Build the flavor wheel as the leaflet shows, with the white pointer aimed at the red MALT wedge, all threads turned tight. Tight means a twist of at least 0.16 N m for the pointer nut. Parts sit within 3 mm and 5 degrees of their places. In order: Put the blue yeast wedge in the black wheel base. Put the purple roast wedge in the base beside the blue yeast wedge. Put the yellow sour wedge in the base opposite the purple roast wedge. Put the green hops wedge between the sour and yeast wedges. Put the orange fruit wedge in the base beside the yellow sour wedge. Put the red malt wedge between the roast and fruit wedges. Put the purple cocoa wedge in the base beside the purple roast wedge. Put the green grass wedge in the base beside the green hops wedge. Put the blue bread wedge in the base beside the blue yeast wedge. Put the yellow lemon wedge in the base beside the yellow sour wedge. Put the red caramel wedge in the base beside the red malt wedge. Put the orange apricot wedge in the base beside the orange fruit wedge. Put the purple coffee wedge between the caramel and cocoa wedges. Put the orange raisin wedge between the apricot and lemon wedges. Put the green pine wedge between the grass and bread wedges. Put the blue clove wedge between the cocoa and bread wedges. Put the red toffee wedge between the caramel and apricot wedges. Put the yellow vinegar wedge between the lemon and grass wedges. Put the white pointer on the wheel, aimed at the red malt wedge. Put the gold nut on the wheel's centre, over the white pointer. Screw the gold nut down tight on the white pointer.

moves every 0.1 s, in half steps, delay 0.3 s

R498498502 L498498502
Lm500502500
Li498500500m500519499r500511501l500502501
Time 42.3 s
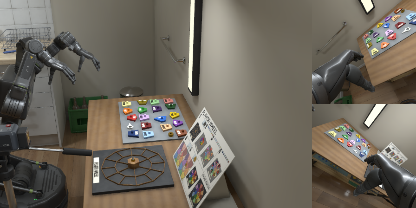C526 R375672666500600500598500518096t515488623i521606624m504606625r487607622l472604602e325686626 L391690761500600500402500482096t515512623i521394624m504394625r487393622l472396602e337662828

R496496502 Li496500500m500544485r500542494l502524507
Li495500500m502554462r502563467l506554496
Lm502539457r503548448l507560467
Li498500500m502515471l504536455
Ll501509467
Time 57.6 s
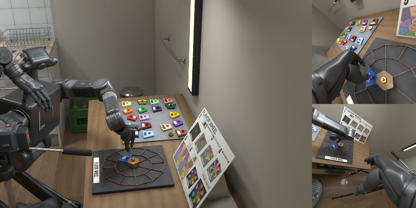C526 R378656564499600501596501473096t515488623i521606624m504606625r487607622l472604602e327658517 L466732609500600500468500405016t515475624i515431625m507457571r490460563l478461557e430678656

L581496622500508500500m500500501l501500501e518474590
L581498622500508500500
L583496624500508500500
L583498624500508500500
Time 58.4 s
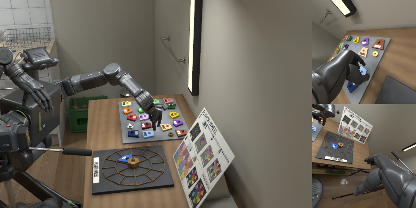C526 R378656564499600501596501473096t515488623i521606624m504606625r487607622l472604602e327658517 L498730655499600500457499410017t515475624i515431625m506457574r490460566l479461559e439672693

L583502622500508500500
L579510616500508498500
L568524601502508498500
L546532571
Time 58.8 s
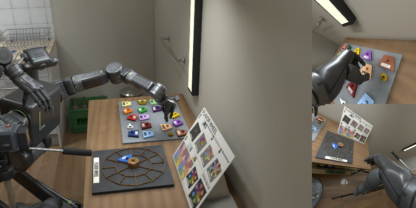C526 R378656564499600501596501473096t515488623i521606624m504606625r487607622l472604602e327658517 L515731679499600500452499412017t515475624i515431625m506457574r490460566l479461559e440674704

L525530539500504498500
L508522514
hold
L500502500
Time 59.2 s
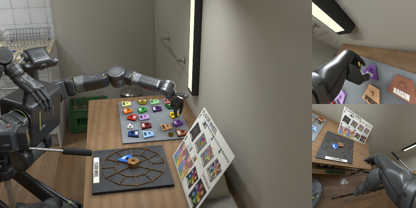C526 R378656564499600501596501473096t515488623i521606624m504606625r487607622l472604602e327658517 L527735697499600500449500414017t515475624i515431625m506457574r490460566l479461559e441681707

hold
hold
hold
hold
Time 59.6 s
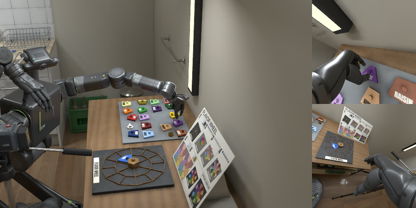C526 R378656564499600501596501473096t515488623i521606624m504606625r487607622l472604602e327658517 L528737698500600500448500415017t515475624i515431625m506457574r490460566l479461559e442683708

L496498498
hold
hold
hold
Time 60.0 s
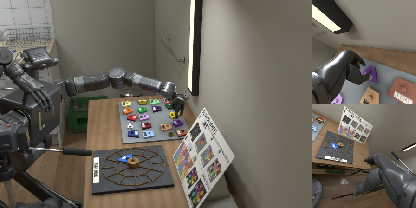C526 R378656564499600501596501473096t515488623i521606624m504606625r487607622l472604602e327658517 L528738697500600500448500415017t515475624i515431625m506457574r490460566l479461559e442683708

L498508504t501499500i500502500
L498518506500498500500t501496499i500503499
L498528506t500498500i499501500e504510494
L498528504t500496500i500503500
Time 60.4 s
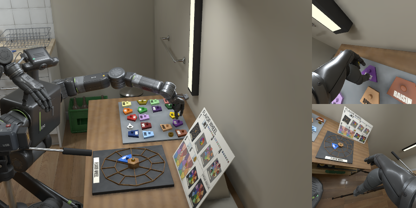C526 R378656564499600501596501473096t515488623i521606624m504606625r487607622l472604602e327658517 L528738697500600500448500415017t515475624i515431625m506457574r490460566l479461559e442683708

L498524502
L498518500t500496500i500504500
L498508500t500497500i500503500
Lt500497500i500504500
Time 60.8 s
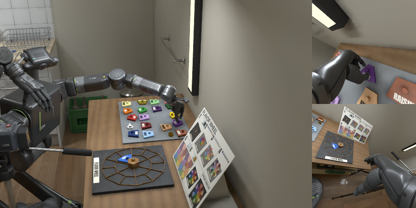C526 R378656564499600501596501473096t515488623i521606624m504606625r487607622l472604602e327658517 L528743698500600500449500414011t515471624i515433625m506457574r490460566l479461559e442685707

Lt500497500i500504500
Lt500497500i500504500
Lt499497500i500504500
Lt500496500i501504500
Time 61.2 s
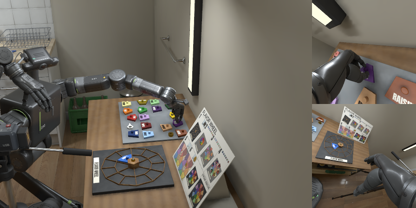C526 R378656564499600501596501473096t515488623i521606624m504606625r487607622l472604602e327658517 L528745698500600500449500414005t515467624i516438625m506457574r490460566l479461559e442686708

Lt500498499i500502499
L498490502t501494498i501506498m500500498r500499498l500500499
L498474502t501490496i501510496m500500497r500500497l500500497
L494452494500504500500m500500497r500500497l501500497
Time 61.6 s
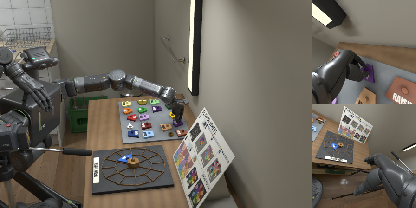C526 R378656564499600501596501473096t515488623i521606624m504606625r487607622l472604602e327658517 L528745698500600500449500414002t515465625i516440626m506457574r490460566l479461559e442686708

L488432480500514500500t501490497i502510497m500500497r500500497
L473426459500528500500m500500497r500500497l501499498
L459432433500544500500m500500497r500500497l500500498e481446542
L446450411500558500500m500500497r500500497l500500498e479448542
